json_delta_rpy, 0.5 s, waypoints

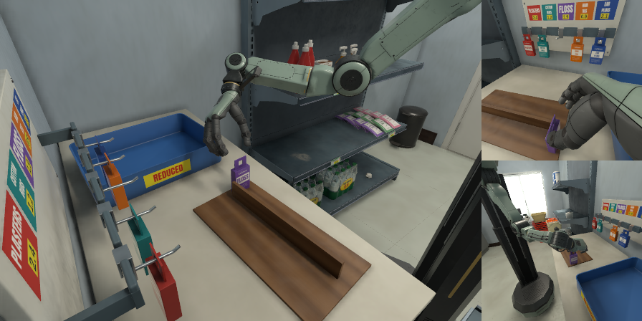R 563 325 160, -54 20 -81, 34 94 1, 65, tips 20 14 149, 28 99 150, 5 98 150, -16 99 146. Camera 178 892 552, 45 -70 -54, -84 -54 -1

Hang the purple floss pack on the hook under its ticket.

{"arm": {"position": {"x": -19.4, "y": 5.2, "z": -72.9}, "rotation": {"roll": -0.8, "pitch": -0.3, "yaw": 1.9}, "thumb": {"thumb_x": 0.3, "thumb_y": -0.7, "thumb_z": 0.0}, "index": {"index_x": 0.0, "index_y": 0.2, "index_z": 0.0}, "middle": {"middle_x": 0.1, "middle_y": 0.5, "middle_z": 0.0}, "ring": {"ring_x": 0.0, "ring_y": 0.2, "ring_z": 0.0}}}
